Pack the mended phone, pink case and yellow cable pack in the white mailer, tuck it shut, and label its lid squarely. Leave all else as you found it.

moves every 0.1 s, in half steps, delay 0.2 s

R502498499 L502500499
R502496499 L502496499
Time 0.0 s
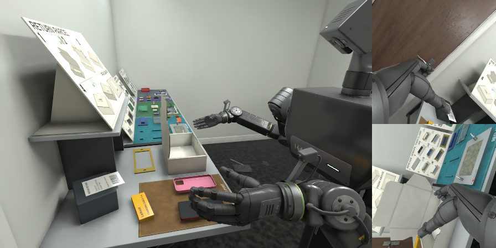C520 R525581481440488421424541551081t513490603i518589604m503590605r489590602l476588586e635596471 L516555325423503563563504577081t513510603i518411604m503411605r489410602l476412586e611609289

R502488499e500490500 L502488499e500490500
R502476499e500478500 L502476499e500478500
R501464498e500464500 L502464499e502464499
R501452498e500454500 L502452499e500454500
R502440499e501444502 L501440498e496446499
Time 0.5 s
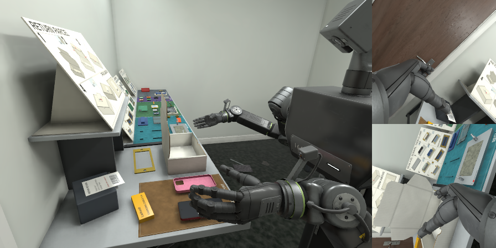C520 R525579481440488421424541551081t513490603i518589604m503590605r489590602l476588586e635593471 L516553325423503563563504577081t513510603i518411604m503411605r489410602l476412586e611606289

R502430499e499440504 L501432498e491440498
R502434499e501440504 L502434499e493440498
R502438499e501442502 L502438499e498442499
R502442499e500442500 L502442499e500444500
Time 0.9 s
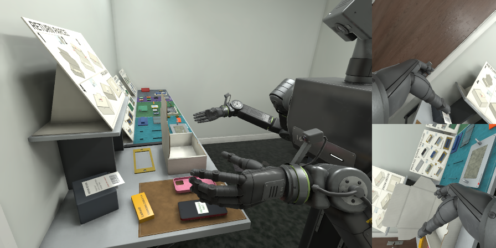C520 R525569481441488421424541551081t513490603i518589604m503590605r489590602l476588586e635584471 L516544325423503563563504577081t513510603i518411604m503411605r489410602l476412586e610597289

R502442499e500442500 L502442499e500444500
R502440499e500442500 L502442499e500444500
R501442498e500444500 L502444499e502444499
R501442498e500444500 L501442498e502444499
